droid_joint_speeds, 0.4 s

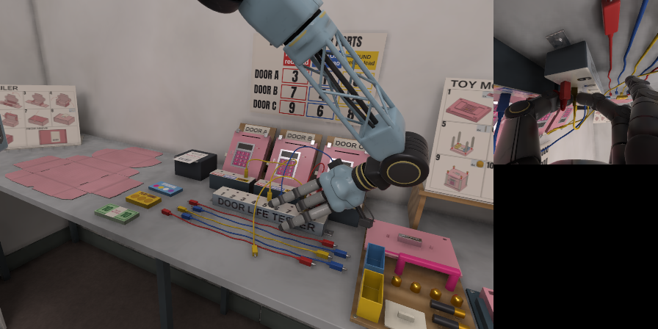R joints -37 77 -37 75 -93 -83 -54, 719 399 58, -33 66 -68, -91 -40 6, 4, tips 0 -17 159, 30 96 176, 0 11 161, -30 103 174. Torso joints 589. Base. Camera 375 -188 402, 27 90 -34, 96 -27 5

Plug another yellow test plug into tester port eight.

[0.00, 0.01, 0.00, -0.01, 0.00, 0.00, 0.00, 0.85, 0.000, -0.048, 0.017, 0.000, 0.054, -0.037, 0.000, 0.070, 0.029, 0.000, 0.041, -0.031, 0.000, 0.000, 0.000, 0.000]
